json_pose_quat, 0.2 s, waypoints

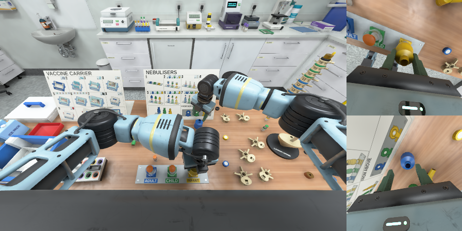R 581 -145 91, 0 2 -100, -69 -72 -1, 59. L 310 -90 92, -1 0 -100, 14 -99 0, 43. Base. Head 0 50. Camera 169 0 592, 64 0 -77, 0 -100 0
{"right": {"position": [0.581, -0.145, 0.091], "rotation": [0.008, -0.928, 0.372, 0.002], "gripper": 0.059}, "left": {"position": [0.310, -0.090, 0.092], "rotation": [0.001, 0.997, 0.071, -0.003], "gripper": 0.043}, "base": [0.000, 0.000, 0.000], "head": [0.000, 0.879]}

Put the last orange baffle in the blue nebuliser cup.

{"left": {"position": [0.310, -0.090, 0.088], "rotation": [0.001, 0.997, 0.071, -0.002], "gripper": 0.034}}
